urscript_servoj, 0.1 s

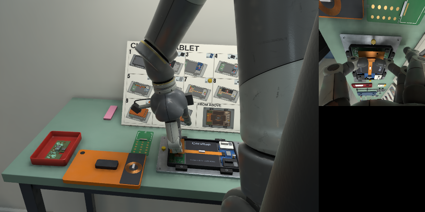R joints 2 13 2 123 -34 58 25, 468 -64 45, -7 -24 -97, 90 -44 4, 16, tips 0 -22 158, 30 95 176, 0 17 160, -30 105 172. Torso joints 666. Base. Camera -76 219 476, 82 -33 -46, -37 -93 2
servoj([0.0346, 0.2314, 0.0415, 2.1475, -0.5989, 1.0096, 0.4282])
rq_move(228)
set_thumb([0.000, -0.022, 0.158])
set_index([0.030, 0.095, 0.176])
set_middle([0.000, 0.017, 0.160])
set_ring([-0.030, 0.105, 0.172])
set_torso([0.666])
set_base([0.000, 0.000, 0.0000])

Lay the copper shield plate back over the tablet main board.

servoj([0.0333, 0.2458, 0.0401, 2.1536, -0.5974, 0.9870, 0.4439])
rq_move(253)
set_thumb([0.000, -0.014, 0.154])
set_middle([0.000, 0.006, 0.154])
set_ring([-0.030, 0.108, 0.170])
set_base([0.000, 0.000, -0.0004])
